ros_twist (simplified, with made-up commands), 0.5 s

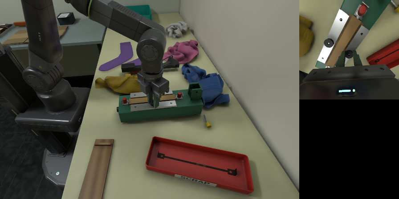R 552 -109 92, 0 0 -100, 75 -66 0, 23. Base. Camera 597 -527 529, -10 70 -71, 99 10 -4

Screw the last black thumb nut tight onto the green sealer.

twist: {linear: {x: 0.000, y: 0.000, z: 0.000}, angular: {x: 0.00, y: 0.00, z: -1.28}}
gripper: {position: 0.000}
cmd_vel: {linear: {x: 0.000, y: 0.000}, angular: {z: 0.000}}
